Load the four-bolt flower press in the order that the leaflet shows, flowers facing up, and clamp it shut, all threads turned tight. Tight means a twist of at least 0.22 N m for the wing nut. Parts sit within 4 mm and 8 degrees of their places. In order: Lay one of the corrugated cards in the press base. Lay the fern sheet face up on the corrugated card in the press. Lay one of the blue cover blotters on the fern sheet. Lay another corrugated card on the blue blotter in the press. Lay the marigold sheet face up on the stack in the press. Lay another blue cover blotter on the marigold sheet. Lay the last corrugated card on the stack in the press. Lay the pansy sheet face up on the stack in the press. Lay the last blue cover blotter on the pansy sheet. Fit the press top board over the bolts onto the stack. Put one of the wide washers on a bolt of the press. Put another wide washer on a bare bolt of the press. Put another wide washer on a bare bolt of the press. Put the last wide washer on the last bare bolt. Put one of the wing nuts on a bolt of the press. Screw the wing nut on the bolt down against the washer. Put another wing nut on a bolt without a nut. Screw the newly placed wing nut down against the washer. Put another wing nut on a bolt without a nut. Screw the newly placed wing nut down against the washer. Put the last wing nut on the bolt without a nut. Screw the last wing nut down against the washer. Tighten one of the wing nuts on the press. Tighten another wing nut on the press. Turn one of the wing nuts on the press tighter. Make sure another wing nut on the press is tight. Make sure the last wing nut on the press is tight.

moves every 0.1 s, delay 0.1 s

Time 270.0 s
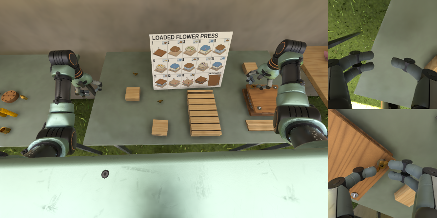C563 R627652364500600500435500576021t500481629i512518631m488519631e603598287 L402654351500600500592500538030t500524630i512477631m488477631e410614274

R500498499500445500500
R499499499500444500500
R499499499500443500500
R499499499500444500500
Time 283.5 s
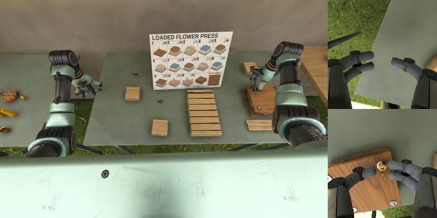C563 R627656364500600500520500598021t500480629i512518630m488519630e602599288 L402654351500600500592500538030t500524630i512477631m488477631e410614274

hold
hold
Rt500506500i500496500m500495500
R500499499500501500500
Ri500496500
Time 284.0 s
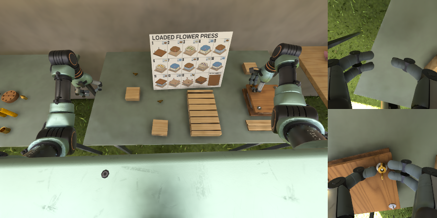C563 R627657364500600500519500598016t500483629i512516630m488517630e601599288 L402654351500600500592500538030t500524630i512477631m488477631e410614274

R499498499501502500500t500498500i500496500m500495500
Rt500498500i500496501m500495501
R500499499500501500500i500496500m500495500
Ri500495500m500495500
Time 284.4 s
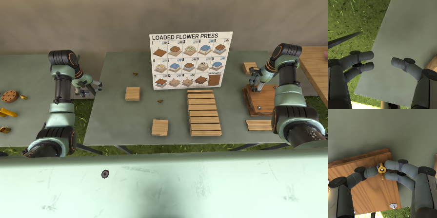C563 R627657364500600500521500598011t500483630i512512631m488511631e602599288 L402654351500600500592500538030t500524630i512477631m488477631e410614274

R500500498500505500500i500495500m500495500
R499502498500523500500i500495500m500495500
R499505498500542500500t500503499i500499499m500498499
R499505498500551500500t500509496i500496497m500494496
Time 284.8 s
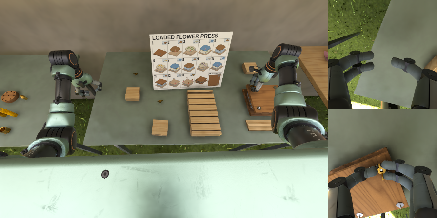C563 R627657364500600500543500590007t500483630i512506631m488508632e601599288 L402654351500600500592500538030t500524630i512477631m488477631e410614274

R499503497500553500500t500514492i500492494m500490493
R499502497500553501500t500516490i500490493m500487492
R499502498500553501500t500514491i500491495m500486492
R499501498500552500500t500515491i500491495m500484492
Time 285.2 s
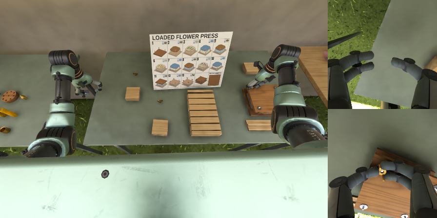C563 R627658364500600500594500534003t500486628i512504628m488509630e601599288 L402654351500600500592500538030t500524630i512477631m488477631e411614274

R499501498500553500500
R499502498500553500500
R499502498500549500500
R499502498500531501500
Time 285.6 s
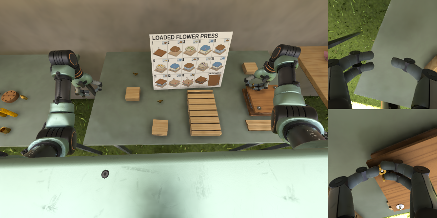C563 R627658364500600500591500458003t500486629i512504629m488509630e601599288 L402654351500600500592500538030t500524630i512477631m488477631e411614274

R499502499500511501500
hold
hold
R499502498500513500500
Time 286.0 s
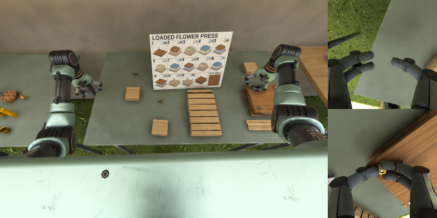C563 R627658364500600500582500442003t500486629i512504629m488509630e601599289 L402654351500600500592500538030t500524630i512477631m488477631e411614274

R499502498500526500500
R499502498500531500500
R499502498500530500500
R499502499500518500500
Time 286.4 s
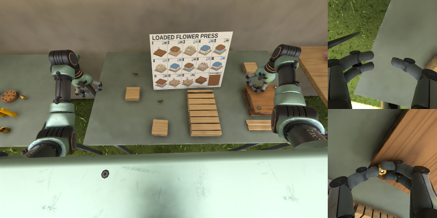C563 R627658364500600500560500420003t500486629i512504629m488509630e601599288 L402654351500600500592500538030t500524630i512477631m488477631e411614274

R499502499500507500500
hold
hold
R499502499500512500500
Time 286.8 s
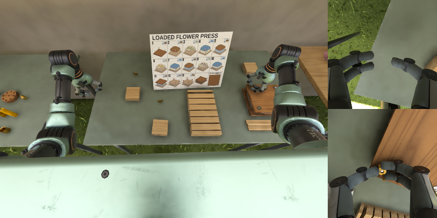C563 R627658364500600500546500411003t500486629i512504629m488509630e601599289 L402654351500600500592500538030t500524630i512477631m488477631e411614274

R498502499500525500500
R498502499500530500500
R498502499500529500500
R499502499500518500500
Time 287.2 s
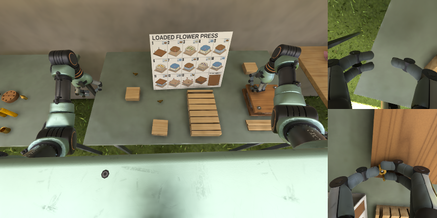C563 R627658364499600500518500402003t500486629i512504629m488509630e601599288 L402654351500600500592500538030t500524630i512477631m488477631e411614274

hold
hold
R499501499500496499500t500512493i500494497m500488494
R499498499500490500500t500504498i500498499m500495498
